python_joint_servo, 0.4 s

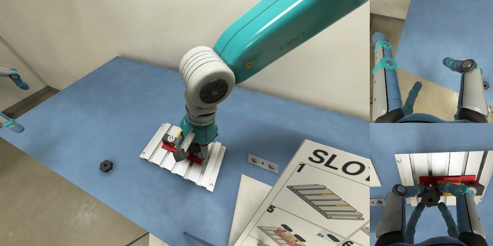R joints 74 20 -108 95 -112 57 -93, 326 -57 79, 0 0 -100, 98 21 0, 41, tips 0 -27 123, 28 0 123, 0 28 122, -28 0 123. L joints 37 76 -61 124 -142 66 7, 428 372 214, 48 11 -87, 45 -88 14, 61, tips 0 37 123, 92 0 112, 0 -37 123, -96 0 109. Torso joints 644. Base. Head -6 52. Camera 151 -8 411, 61 -6 -79, -10 -99 0
right.servo_j([1.289, 0.343, -1.885, 1.666, -1.947, 0.995, -1.620])
right.gripper.move(0.041)
right.move_thumb(0.000, -0.027, 0.123)
right.move_index(0.028, 0.000, 0.123)
right.move_middle(0.000, 0.028, 0.122)
right.move_ring(-0.028, 0.000, 0.123)
left.servo_j([0.646, 1.328, -1.064, 2.167, -2.482, 1.160, 0.123])
left.gripper.move(0.061)
left.move_thumb(0.000, 0.037, 0.123)
left.move_index(0.092, 0.000, 0.112)
left.move_middle(0.000, -0.037, 0.123)
left.move_ring(-0.096, 0.000, 0.109)
torso.move(0.644)
base.move(0.000, 0.000, 0.000)
head.move(-0.103, 0.908)

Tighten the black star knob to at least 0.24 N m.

right.servo_j([1.384, 0.301, -1.991, 1.659, -1.872, 0.886, -2.430])
right.gripper.move(0.040)
right.move_thumb(0.000, -0.026, 0.123)
right.move_index(0.026, 0.000, 0.123)
right.move_middle(0.000, 0.027, 0.122)
right.move_ring(-0.026, 0.000, 0.123)
left.gripper.move(0.062)
left.move_index(0.096, 0.000, 0.109)
left.move_middle(0.000, -0.038, 0.123)
